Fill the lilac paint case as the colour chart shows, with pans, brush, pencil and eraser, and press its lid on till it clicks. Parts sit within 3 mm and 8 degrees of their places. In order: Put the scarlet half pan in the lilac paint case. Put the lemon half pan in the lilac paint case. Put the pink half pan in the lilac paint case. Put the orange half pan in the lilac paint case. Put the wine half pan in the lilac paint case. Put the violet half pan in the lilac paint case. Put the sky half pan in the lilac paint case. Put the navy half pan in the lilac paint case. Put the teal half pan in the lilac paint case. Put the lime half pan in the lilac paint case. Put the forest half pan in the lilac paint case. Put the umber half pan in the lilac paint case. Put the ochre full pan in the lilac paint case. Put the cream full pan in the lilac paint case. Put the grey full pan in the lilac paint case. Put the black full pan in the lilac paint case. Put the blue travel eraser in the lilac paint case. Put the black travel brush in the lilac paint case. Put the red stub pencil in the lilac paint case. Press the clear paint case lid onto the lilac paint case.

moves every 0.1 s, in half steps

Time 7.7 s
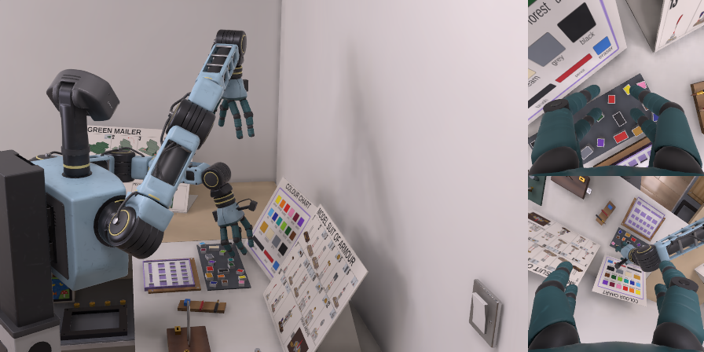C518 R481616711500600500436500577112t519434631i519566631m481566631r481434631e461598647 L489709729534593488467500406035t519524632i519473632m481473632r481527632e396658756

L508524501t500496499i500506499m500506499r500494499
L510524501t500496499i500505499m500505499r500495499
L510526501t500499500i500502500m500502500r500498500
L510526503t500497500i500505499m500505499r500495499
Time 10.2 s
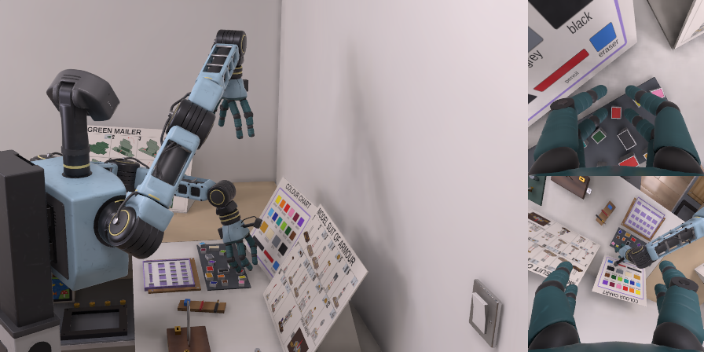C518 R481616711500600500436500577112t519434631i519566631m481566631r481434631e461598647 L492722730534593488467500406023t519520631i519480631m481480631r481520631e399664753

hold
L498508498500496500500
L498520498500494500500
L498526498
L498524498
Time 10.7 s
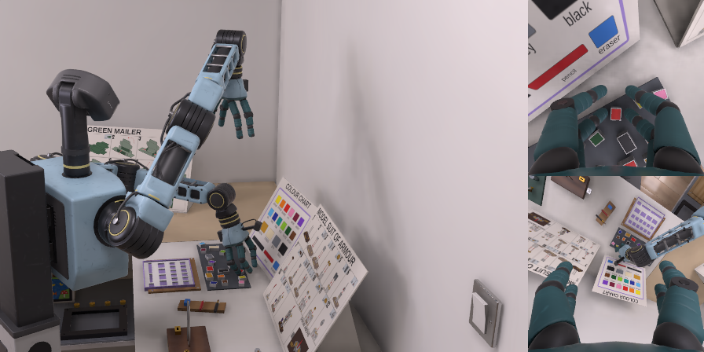C518 R481616711500600500436500577112t519434631i519566631m481566631r481434631e461598647 L492725730534593489469500405023t519520631i519480631m481480631r481520631e399665753

L498516498
hold
hold
Lm500500501
Lr500501501
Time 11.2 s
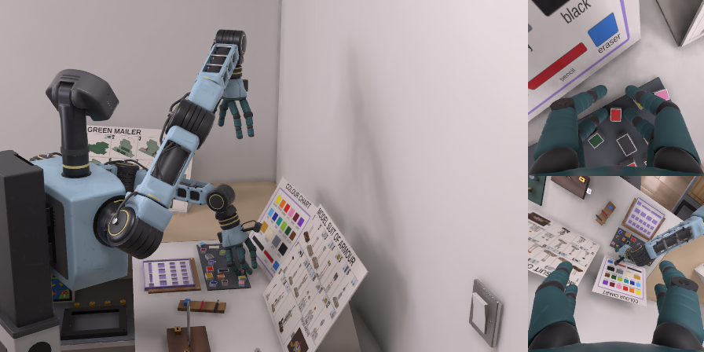C518 R481616711500600500436500577112t519434631i519566631m481566631r481434631e461598647 L492725730534593489470500405023t519520631i519480631m481480631r481519631e399666753

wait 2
L498504498
L498500498t500495500i500504500m500504500r500496500
hold
Lt500495500i500504500m500505500r500495500
L498500496i500504500m500505500r500495500
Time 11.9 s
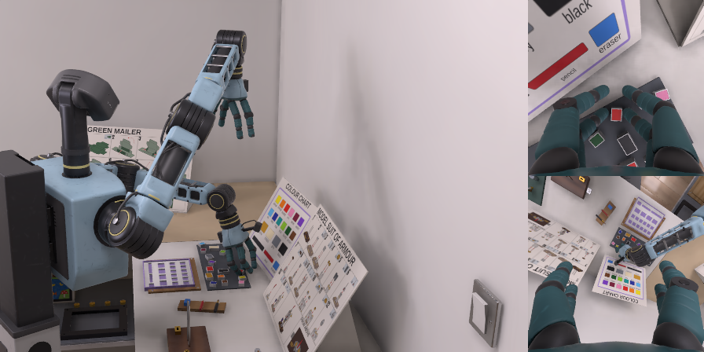C518 R481616711500600500436500577112t519434631i519566631m481566631r481434631e461598647 L492725730534593489470500405016t519516631i519483631m481481631r481518631e399666753

Lt500498499i500504499m500505499r500497499
Lt500494498i500509497m500511496r500492497
L500496496t500491497i500513495m500516494r500487495
L500478498t500492497i500512495r500487495e500482504
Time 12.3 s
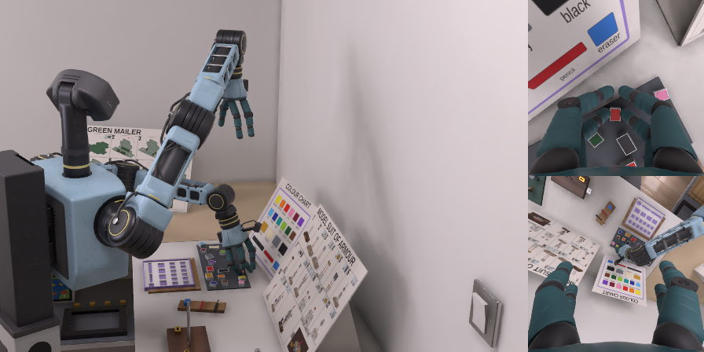C518 R481616711500600500436500577112t519434631i519566631m481566631r481434631e461598647 L492725730534593489470500405001t519509629i519492629m481486630r481513630e399666753

L496456498500502498500t500505502i500494503m500501501r500500501e499478508
L478440496502514496500e478472522
L451436495501532492500t500505502r500500501
L409452495499562486500m500502500
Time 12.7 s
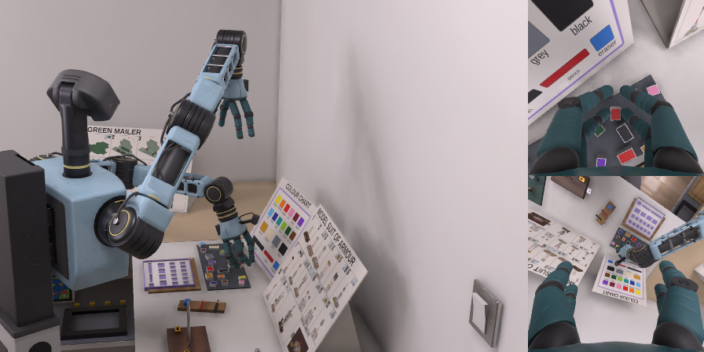C518 R481616711500600500436500577112t519434631i519566631m481566631r481434631e461598647 L490718729535593488464501407009t519513631i519488631m481485632r481515632e396662756

L369470494494590480500m500503500
L335486496490612477500m500503499
L321494495486624475500r500498499
L329500496482620476500m500503499r500497499
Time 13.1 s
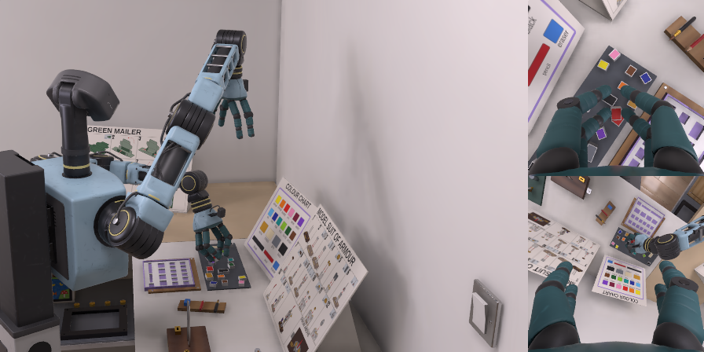C518 R481616711500600500436500577112t519434631i519566631m481566631r481434631e461598647 L468714728534588467424505435011t519513631i519486631m481486632r481515632e375664764

L351508496482606482500
L393522496485578487500m500503499r500496499e436512502
L431536496489550493500e470510499
L466532497494528499500r500496498
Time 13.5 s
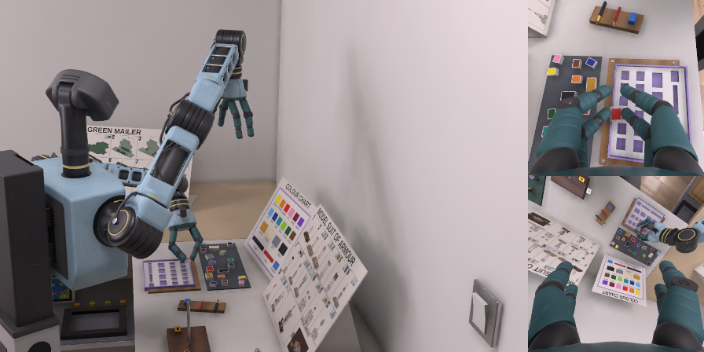C518 R480616711500600500436500577112t519434631i519566631m481566631r481434631e461598647 L449716728521582447403510476011t519513631i519486631m481486632r481515632e362666765

L484522498
Lr500496498
Lm500504498
L498500498500500500500r500496499
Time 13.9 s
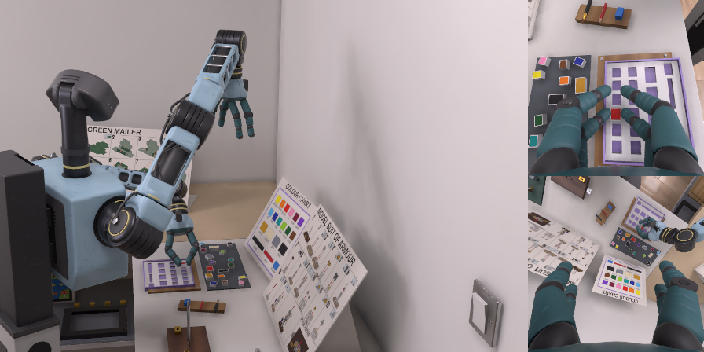C518 R481616711500600500436500577112t519434631i519566631m481566631r481434631e461598647 L447719728518582445402509482011t519513631i519486631m481486632r481514631e361666765

Lr500495499
hold
hold
L502508500
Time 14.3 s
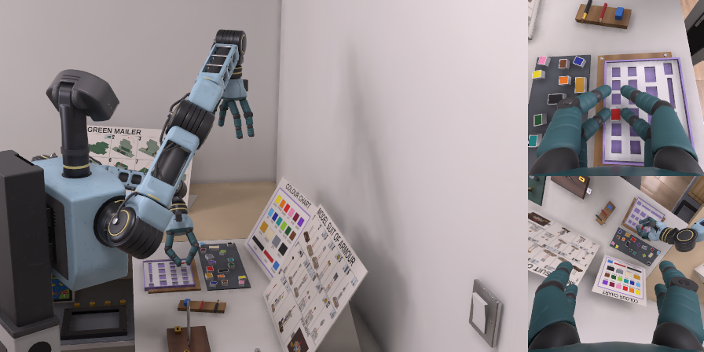C518 R481616711500600500436500577112t519434631i519566631m481566631r481434631e461598647 L447719728518581445402509481011t519513631i519486631m481485631r481514631e361666765

L502516502m500505498r500495498
L502522502
L500520500
hold
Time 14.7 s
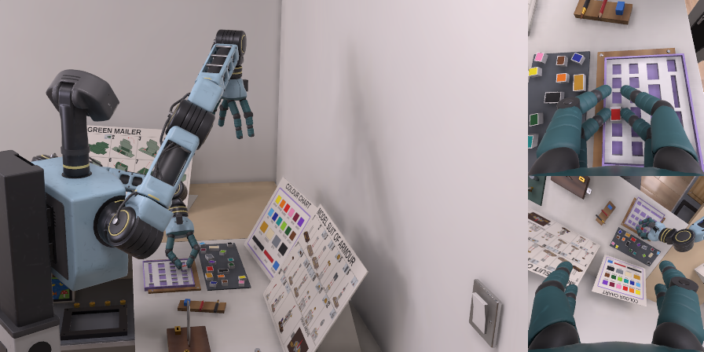C518 R481616711500600500436500577112t519434631i519566631m481566631r481434631e461598647 L447722728518581445402509481011t519513631i519486631m481486631r481514631e362668765

L500506498500502500500
hold
Lm500506498r500495498
hold
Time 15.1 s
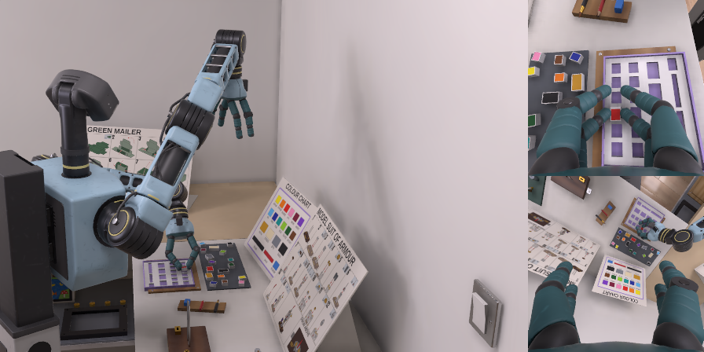C518 R480615711500600500436500577112t519434631i519566631m481566631r481434631e461598647 L447723728517581445402509482011t519513631i519486631m481486631r481514631e362668765

hold
L498500498
L496498500m500506499r500494499
L494498501
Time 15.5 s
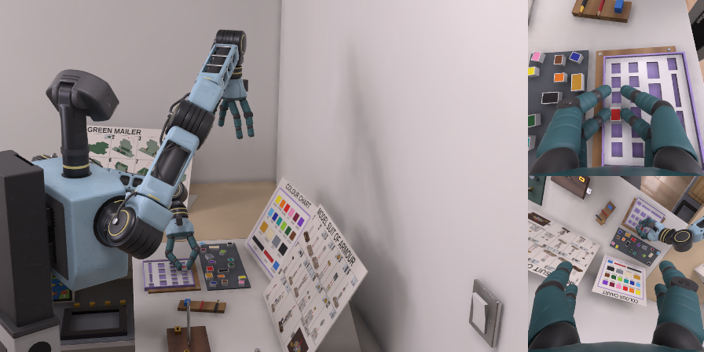C518 R481616711500600500436500577112t519434631i519566631m481566631r481434631e461598648 L447723728517581445402509482011t519513631i519486631m481485631r481514631e362668765

Lm500507499
L496498500m500507498
Lt500506500i500495500m500502498r500501499
Lt500507500i500494499m500500497r500502498
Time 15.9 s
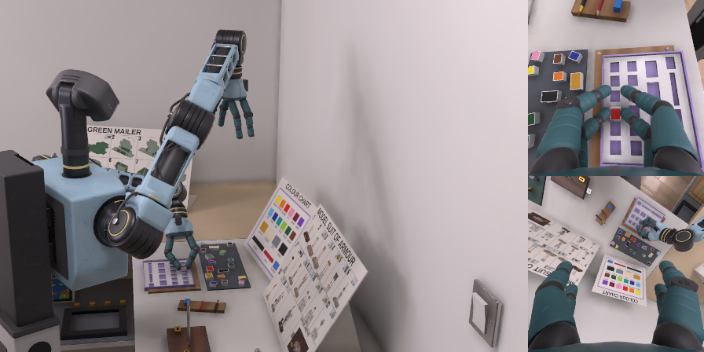C518 R481616711500600500436500577112t519434631i519566631m481566631r481434631e461598648 L446723729517581445402509482013t519515631i519485632m481485632r481514631e361668765

L500500498i500495500m500499498r500503498
Lt500502500i500497500m500498499r500503499
L500496498m500497500r500503500
L502480498m500496501r500503501
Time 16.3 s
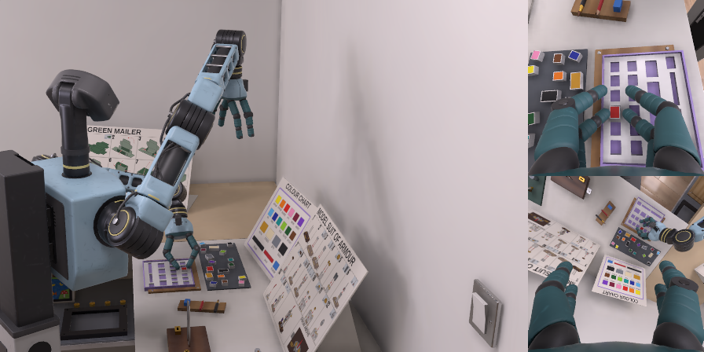C518 R481616711500600500436500577112t519434631i519566631m481566631r481434631e461598647 L446723729517581444402509482023t519520631i519481631m481483630r481518630e361668765

L504462496500496500500
L517450492502480502500
L537450488504462504500
L565464482509434507500
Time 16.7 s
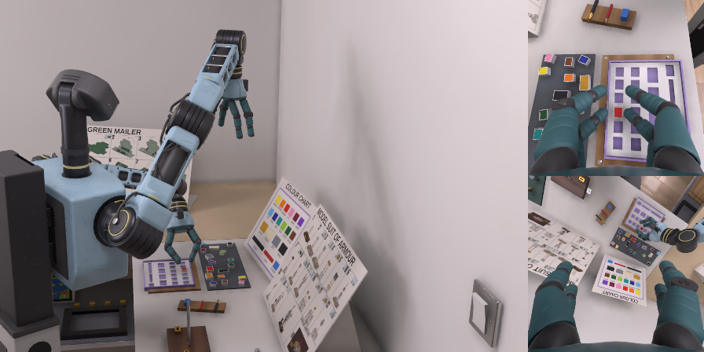C518 R481616711500600500436500577112t519434631i519566631m481566631r481434631e461598647 L448717729521582447404508475023t519520631i519480631m481481631r481519631e361666765

L588478478511410511500
L606490474511390513500
L616494473509380513500e591490489
L620496475507376513500e613490479
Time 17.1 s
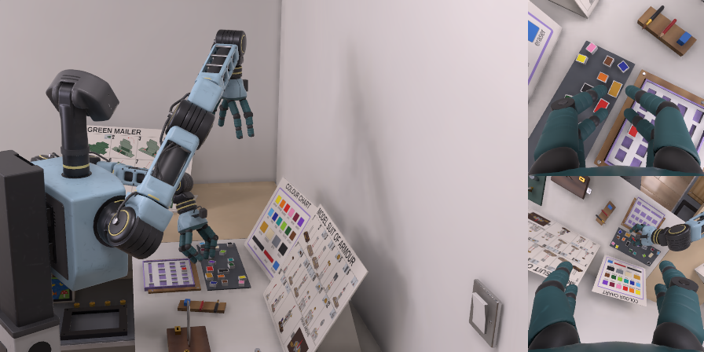C518 R481616711500600500436500577112t519434631i519566631m481566631r481434631e461598647 L463715726536587467427504431023t519520631i519480631m481481631r481519631e370665765

L622496476505374514500e631492465
L621498479503374514500e640496451
L617500479501374514500e646496434
L605504482499384512500
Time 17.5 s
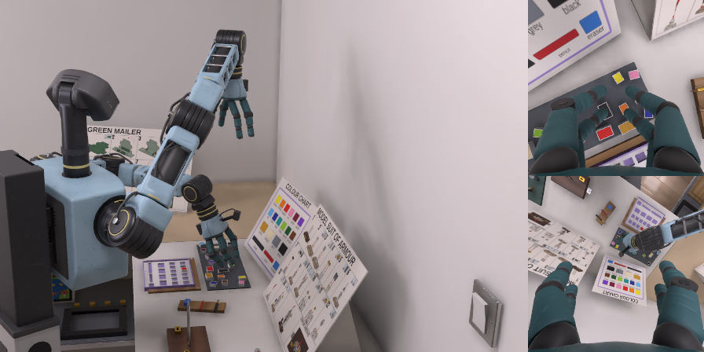C518 R481616711500600500436500577112t519434631i519566631m481566631r481434631e461598647 L482715724541591494484501401023t519520631i519480631m481481631r481519631e390663759

L589512486497400510500
L561524488499428508500
L537534492498454504500
L516532496
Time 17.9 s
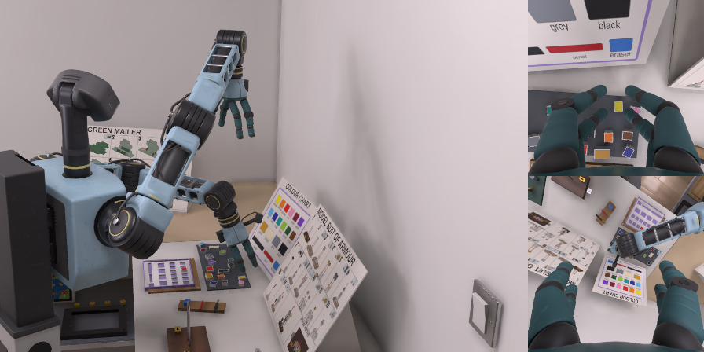C518 R481616711500600500436500577112t519434631i519566631m481566631r481434631e461598647 L493718723534593510528500404023t519520631i519480631m481481631r481519631e405664749

hold
hold
hold
hold
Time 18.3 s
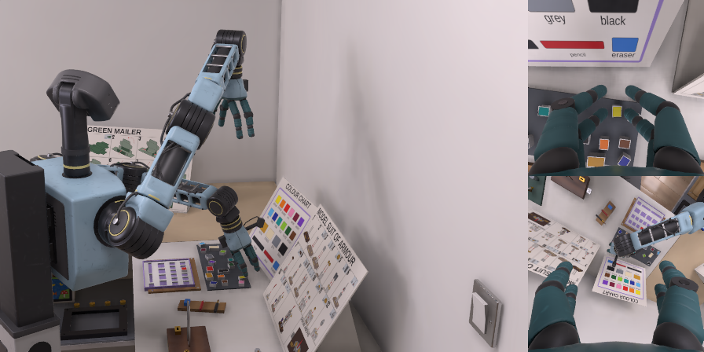C518 R481616711500600500436500577112t519434631i519566631m481566631r481434631e461598647 L494721723534593511532500405023t519520631i519480631m481481631r481519631e406666747

hold
L502510498
L504522496
L506528495
L502524498t500495500i500505500m500504500r500496500
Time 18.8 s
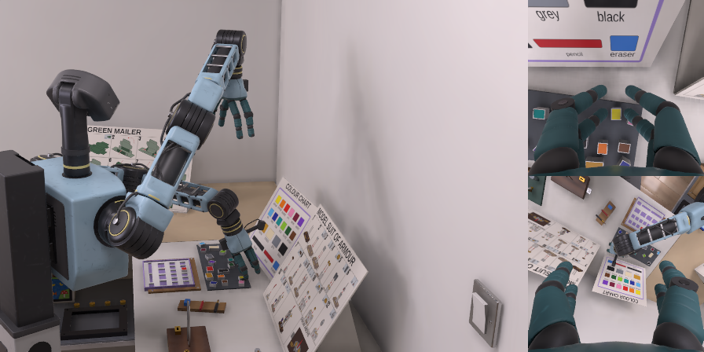C518 R481616711500600500436500577112t519434631i519566631m481566631r481434631e461598647 L495722722534593511532500405023t519520631i519480631m481481631r481519631e406667747

L500516498
Lt500495500i500505500m500504500r500496500
Lt500499500i500503499m500501500r500499500
Lt500496498i500507497m500507498r500493498
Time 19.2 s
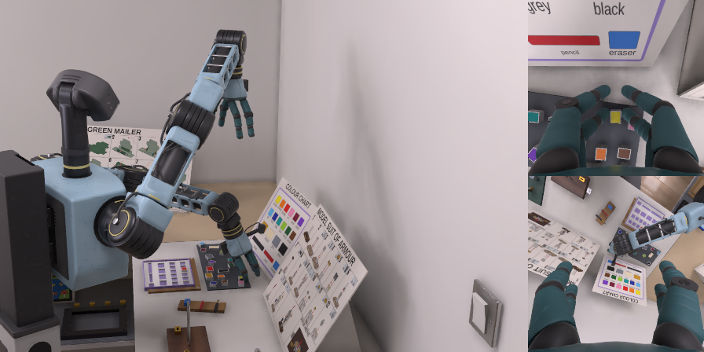C518 R481616711500600500436500577112t519434631i519566631m481566631r481434631e461598647 L495725722534593511532500405013t519514631i519485631m481484631r481516631e406668746

Lt500492497i500512495m500512496r500488496
L500498498t500491496i500514494m500515494r500486494
L500480498t500494498i500510496
L498460498502502500500t500498499i500504498m500513495r500489495
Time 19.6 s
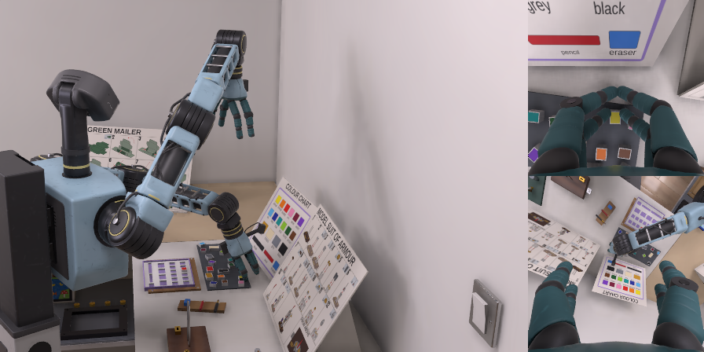C518 R481616711500600500436500577112t519434631i519566631m481566631r481434631e461598647 L495725722534593511532500405000t519508628i519495627m481486630r481513630e406668746

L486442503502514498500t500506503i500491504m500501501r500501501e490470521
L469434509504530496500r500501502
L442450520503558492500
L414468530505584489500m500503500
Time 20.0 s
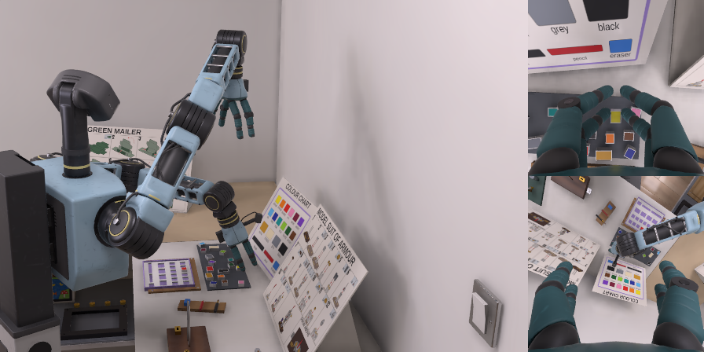C518 R481616711500600500436500577112t519434631i519566631m481566631r481434631e461598647 L493717723536593510524501403008t519513631i519489630m481485632r481515631e402664751

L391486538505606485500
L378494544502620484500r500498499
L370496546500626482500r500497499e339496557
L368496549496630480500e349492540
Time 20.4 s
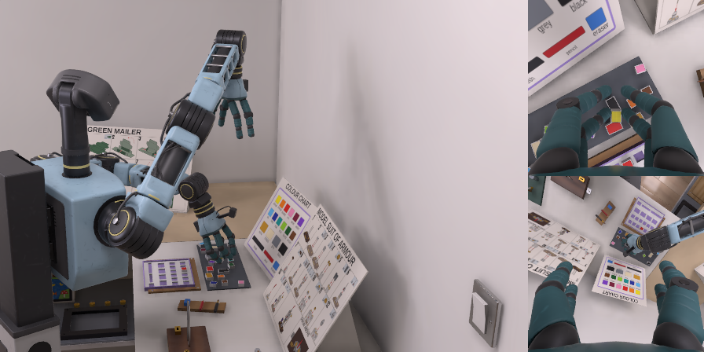C518 R481616711500600500436500577112t519434631i519566631m481566631r481434631e461598647 L475714729543589487463504407011t519514631i519486631m481486632r481515632e380664763

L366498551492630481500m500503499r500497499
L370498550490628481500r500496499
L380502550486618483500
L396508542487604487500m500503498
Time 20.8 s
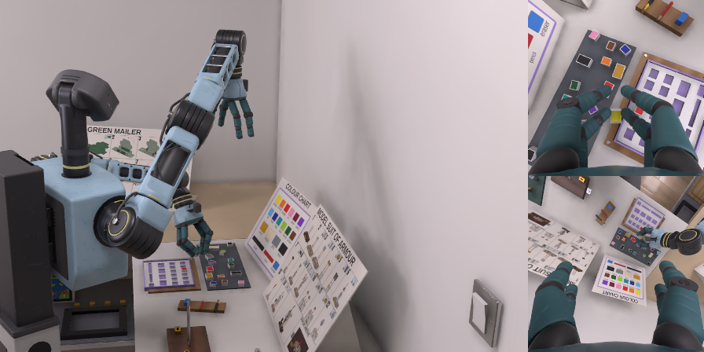C518 R480616711500600500436500577112t519434631i519566631m481566631r481434631e461598647 L455714736532585458414507449011t519514631i519486631m481486632r481515632e361663766

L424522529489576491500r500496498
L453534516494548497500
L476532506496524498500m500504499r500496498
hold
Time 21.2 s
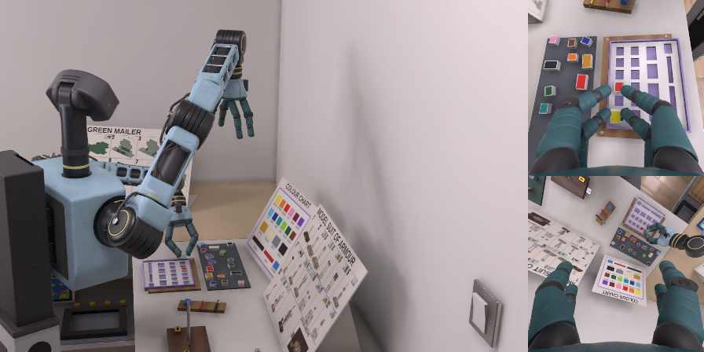C518 R481616711500600500436500577112t519434631i519566631m481566631r481434631e461598647 L445718740519582445403509479011t519514631i519486631m481485631r481514631e358665765

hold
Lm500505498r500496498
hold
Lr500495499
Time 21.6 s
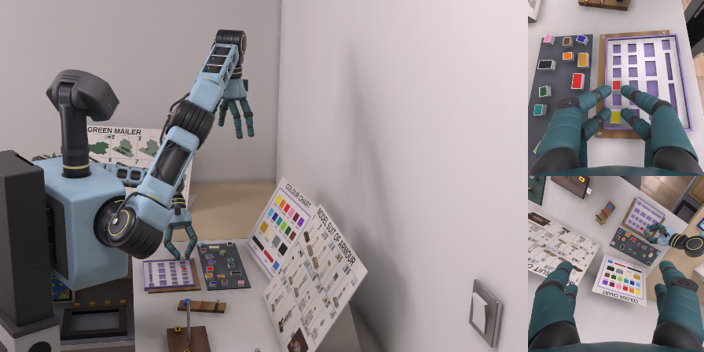C518 R481616711500600500436500577112t519434631i519566631m481566631r481434631e461598647 L444720740518581445402509481011t519514631i519486631m481486631r481514631e358666765

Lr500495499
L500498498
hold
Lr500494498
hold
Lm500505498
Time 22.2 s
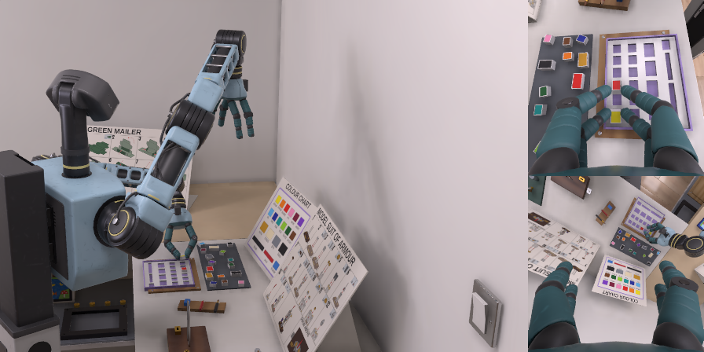C518 R481616711500600500436500577112t519434631i519566631m481566631r481434631e461598647 L444720740518581445402509481011t519514631i519486631m481486631r481514631e358666765

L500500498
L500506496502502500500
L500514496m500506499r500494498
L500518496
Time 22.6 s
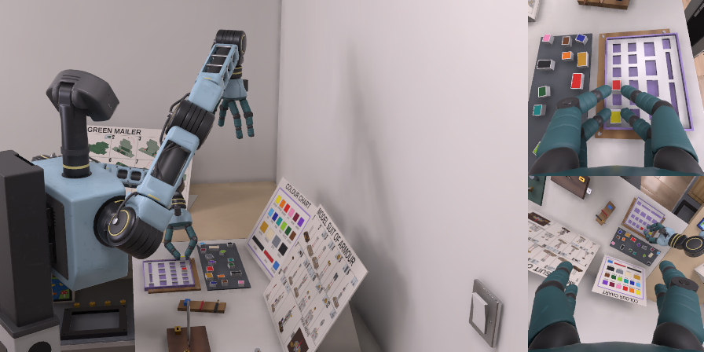C518 R481616711500600500436500577112t519434631i519566631m481566631r481434631e461598647 L444720740518581445402509481011t519514631i519486631m481486631r481514631e359666765

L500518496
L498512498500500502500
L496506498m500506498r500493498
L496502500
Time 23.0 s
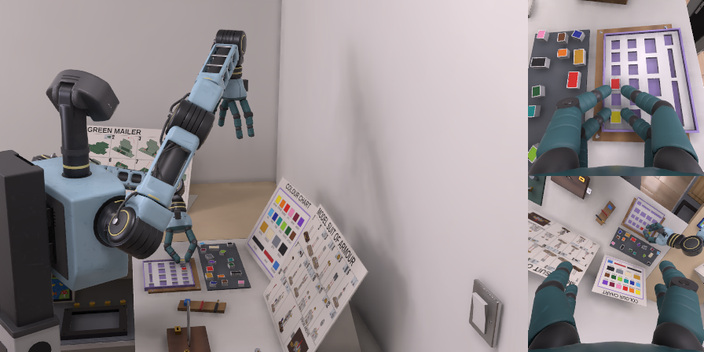C518 R481616711500600500436500577112t519434631i519566631m481566631r481434631e461598647 L444723740517582445402509482011t519514631i519486631m481486632r481514631e359667765

hold
L498500502
Lt500506500i500494500m500501497r500500498
Lm500499497r500501498
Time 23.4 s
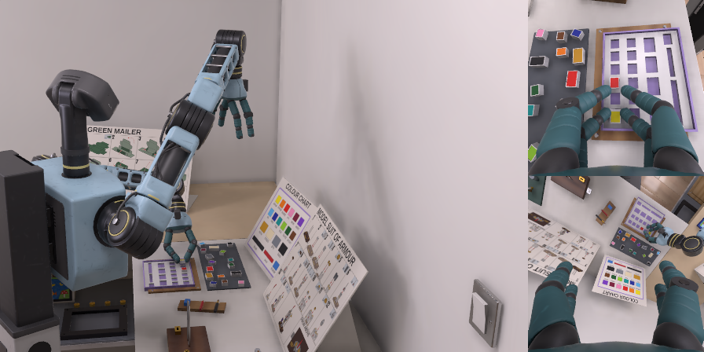C518 R481616711500600500436500577112t519434631i519566631m481566631r481434631e461598648 L444723741517582445402508482013t519515631i519485631m481485631r481514631e359667765

L500498498m500499498r500503499
Lm500498499
L500494496m500498500r500503500
L502476496m500497501r500503501
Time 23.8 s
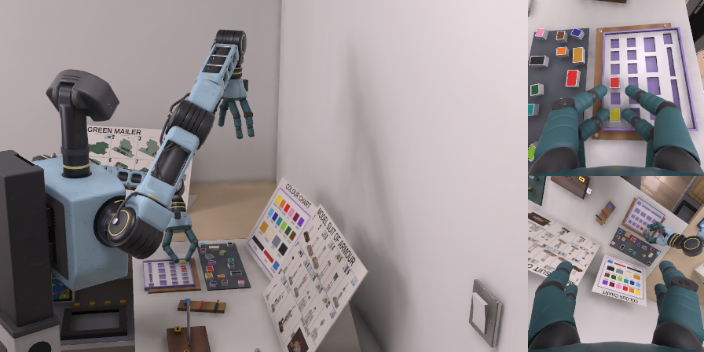C518 R481616711500600500436500577112t519434631i519566631m481566631r481434631e461598648 L444723741517582445402508482023t519520631i519481631m481483629r481516630e359667765

L507458491502502500500r500503501
L536448473506504501500m500498501
L567452447511508505500e580486498
L607466418515510509500m500499501e631488488
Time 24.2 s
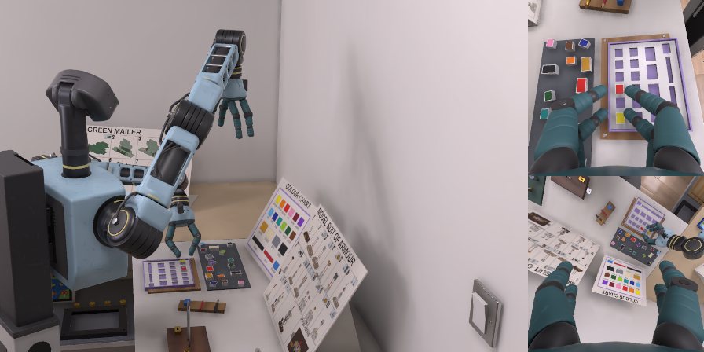C518 R480616711500600500436500577112t519434631i519566631m481566631r481434631e461598647 L448717738516583447402508484023t519520631i519480631m481481630r481519631e363665765

L635482397519514510500
L654492383523516510500
L659498378525516510500
L655502379525516508500
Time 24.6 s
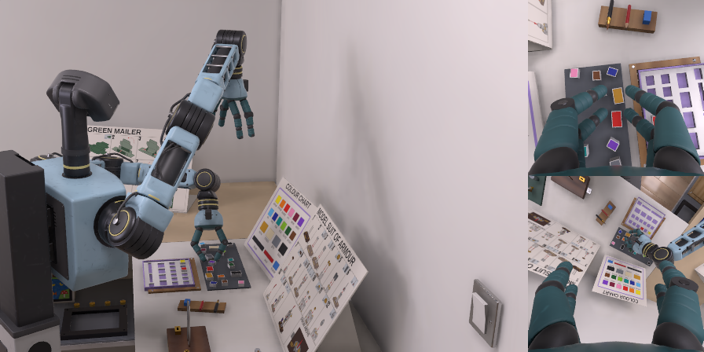C518 R481616711500600500436500577112t519434631i519566631m481566631r481434631e461599648 L466715725508588453400504491023t519520631i519480631m481480631r481519631e390664759

L640510386523514508500
L606524412518512504500e626486386
L567536441
L533534471
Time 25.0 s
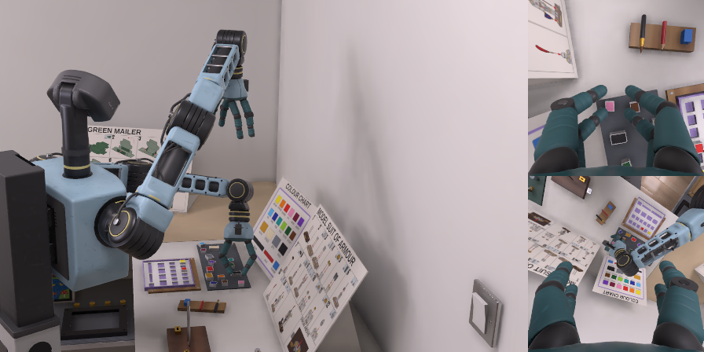C518 R481616711500600500436500577112t519434631i519566631m481566631r481434631e461598648 L488718708499593463400499500023t519520631i519480631m481480631r481519631e412662741

L513522489
hold
hold
hold
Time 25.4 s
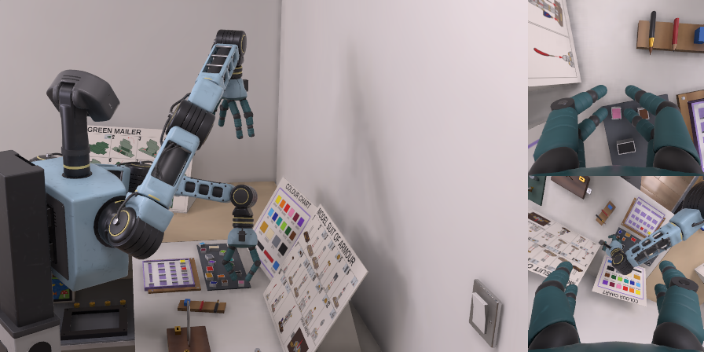C518 R481616711500600500436500577112t519434631i519566631m481566631r481434631e461598648 L490721707500593464400500500023t519520631i519480631m481480631r481519631e414662739

hold
L498512500502496500500
L498524500502494500500
L498528500
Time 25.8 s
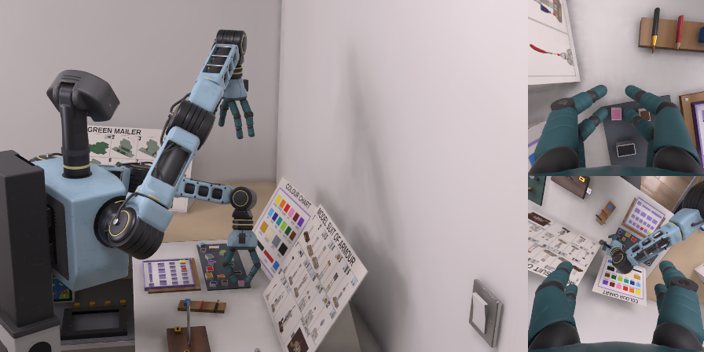C518 R481616711500600500436500577112t519434631i519566631m481566631r481434631e461598647 L490723707501593465400500498023t519520631i519480631m481480631r481519631e414663739

L498524500500496500500t500495500i500505500m500505500r500496500
L498516500
L498508498t500495500i500505500m500505500r500495500
Lt500498499i500503499m500504499r500497499
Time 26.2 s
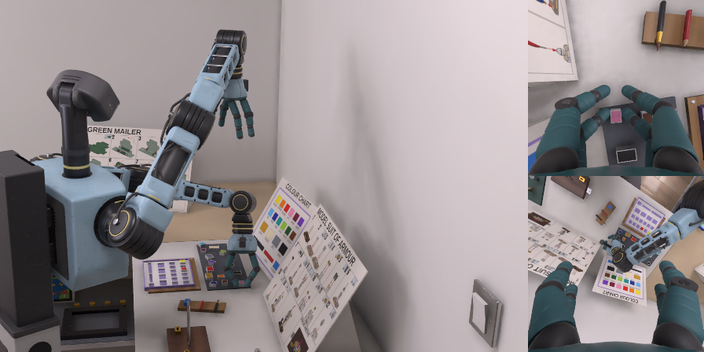C518 R481616711500600500436500577112t519434631i519566631m481566631r481434631e461598647 L490725707501593464400500497013t519514631i519485631m481484631r481515631e414665739

L498502498t500495498i500508497m500509497r500492497
Lt500492497i500512495m500514495r500488495
L498498498t500492497i500513495m500516494r500487495
L496484498
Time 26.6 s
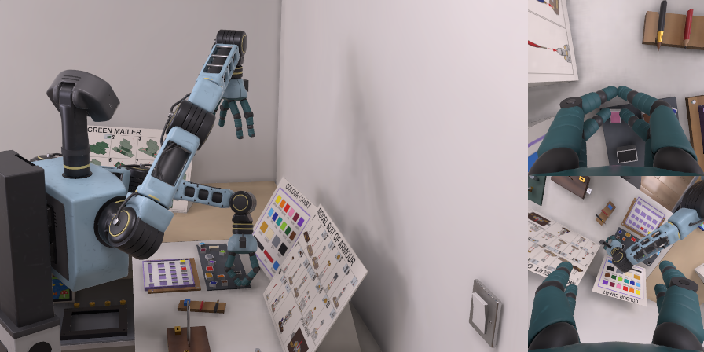C518 R481616711500600500436500577112t519434631i519566631m481566631r481434631e461598647 L490725707501593465400500497000t519508628i519495627m481486631r481513630e414665739

L492466501t500506503i500492504m500501501r500501502
L478444506498498498500
L455434514494496497500m500501500
L416444528485492493500e412494591
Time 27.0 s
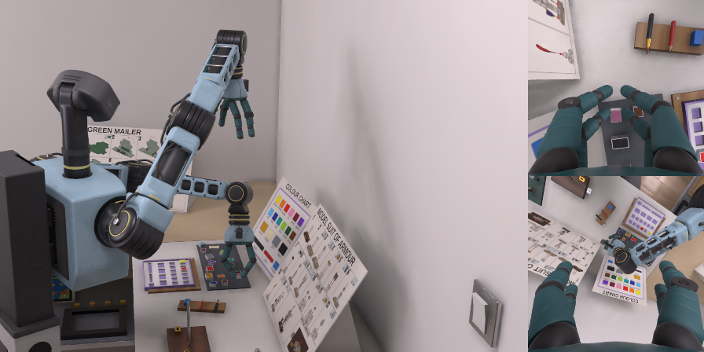C518 R481616711500600500436500577112t519434631i519566631m481566631r481434631e461598647 L487717709503593463400501496010t519513631i519488631m481485632r481515632e411663743

L377466542479488492500e368508609
L348482551475484490500m500502499r500498499e332518610
L334494554473484489500m500503499r500497499e310524594
L338502552473486491500e308518570
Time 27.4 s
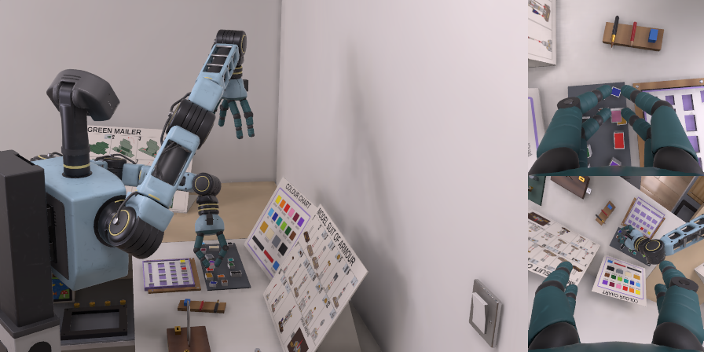C518 R481616711500600500436500577112t519434631i519566631m481566631r481434631e461598647 L469714715511588454401506488011t519514631i519487631m481485631r481515632e389664759

L354512546475488490500r500497499
L393526532481492494500r500496499
L433534518m500503499
L467532507r500496498
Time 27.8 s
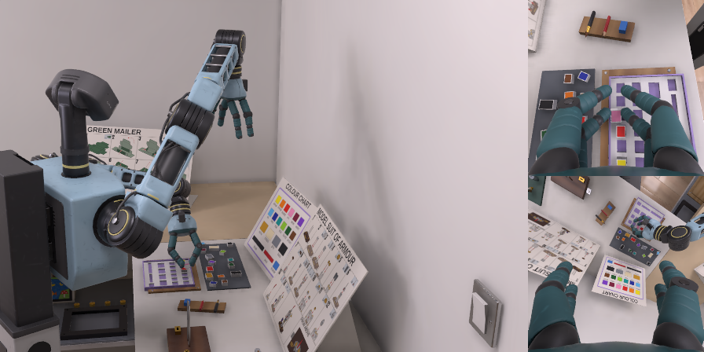C518 R480615711500600500436500577112t519434631i519566631m481566631r481434631e461598647 L450717721518582446402510482011t519514631i519487631m481485631r481515632e365666765

Lm500504499
Lr500496498
hold
hold
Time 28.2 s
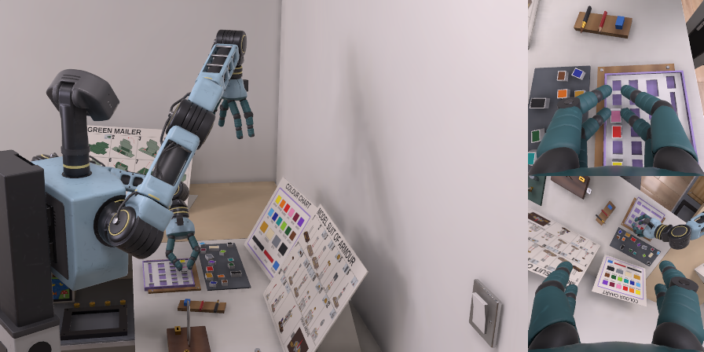C518 R481616711500600500436500577112t519434631i519566631m481566631r481434631e461598647 L448720721518582445402509482011t519514631i519487631m481485632r481514631e364667765

Lm500504498
Lm500505498r500496499
hold
Lr500495499
